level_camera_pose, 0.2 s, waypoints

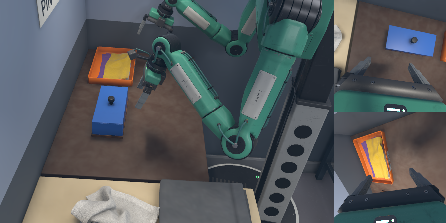R -12 723 1532, -37 93 0, 93 37 0, 109. L -35 713 1043, -37 93 1, -1 -1 100, 109. Base. Camera 899, 5 60 80, 100 -8 0
R497681633463593500593537500109 L491678511463593501499499600109 B500500500

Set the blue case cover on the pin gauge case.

done
